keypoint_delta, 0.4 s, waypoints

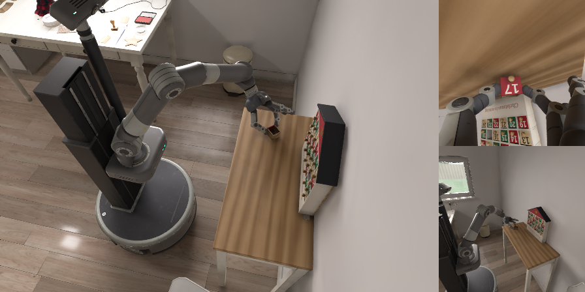R 231 1013 838, 50 71 -50, 81 -16 57, 41, tips 0 -34 176, 30 113 166, 0 31 178, -30 115 165. Base. Camera 1050, 0 81 58, 100 1 0

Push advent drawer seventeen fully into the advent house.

R496466458527497518498502510t500503499i500496503m500495498r500494504 B500500500
